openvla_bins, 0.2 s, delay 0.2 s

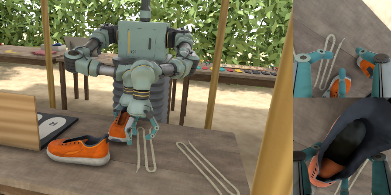R -89 117 1181, -6 94 33, 98 11 -15, 84, tips 0 -62 146, 35 29 146, -30 30 145. L -31 147 878, -7 97 22, -60 14 -79, 60, tips 0 47 147, 29 -16 136, -29 -17 136. Base. Camera 535, 5 -95 -32

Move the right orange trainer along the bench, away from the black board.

128 128 128 128 128 128 123 128 128 128 128 128 128 128 128 128 128 132 129 128 128 128 46 128 122 125 123 131 128 133 131 128 128 128 128
